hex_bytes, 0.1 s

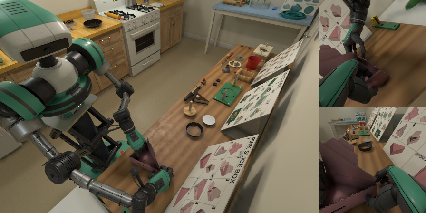R -29 749 291, -20 78 59, 92 -5 38, 34, tips 16 30 122, 21 66 125, 4 91 125, -13 94 121, -28 95 107. L -134 752 384, 2 100 -3, -62 3 78, 0, tips 12 -38 122, 17 -60 122, 6 -45 62, -10 -43 56, -22 -42 51. Base. Camera 1658, -2 72 69, 100 2 0

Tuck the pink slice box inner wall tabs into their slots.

800800800800800800AF48008008008008008008008008008008008008008008007FF7FE7AD800800800FFF800800800800812800800800800800800800800800800800800800
